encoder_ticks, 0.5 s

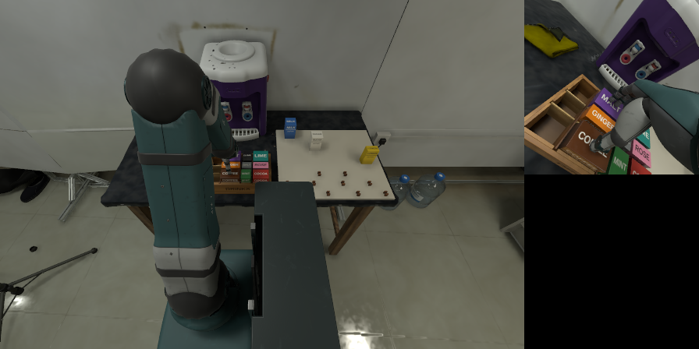R joints 91 22 130 -10 -1, 64 -479 873, -1 -2 -100, -1 -100 2, 82, tips 15 -1 125, 24 95 126, 7 95 126. Torso joints 588. Base. Head -90 52. Camera -60 98 1533, 0 -61 -79, -100 0 0
3086,2294,3527,1937,2039,82,15,-1,125,24,95,126,7,95,126,588,0,0,2048,1025,2641

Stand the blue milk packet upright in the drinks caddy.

3086,2254,3520,1983,2039,83,15,-2,125,24,96,126,7,95,125,588,0,0,2048,1026,2641
